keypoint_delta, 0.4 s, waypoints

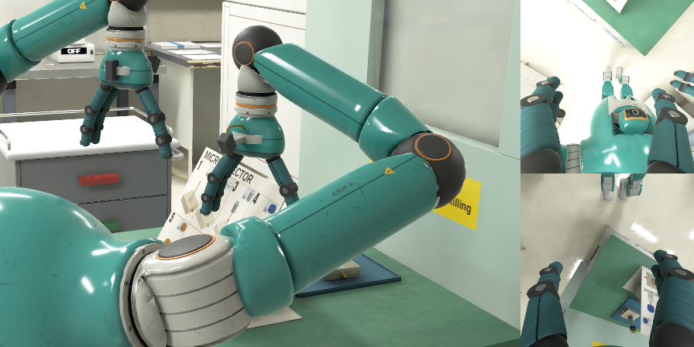R 2 371 1166, 0 100 0, -87 0 50, 126, tips 0 -75 146, 12 74 147, -12 74 147. L -199 299 1280, 0 100 0, 87 0 -50, 126, tips 0 75 145, 12 -74 147, -12 -74 147. Base. Camera 696, 1 26 97, 100 -3 0

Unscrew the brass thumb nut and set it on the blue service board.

R500500500 L500500500 B496529450
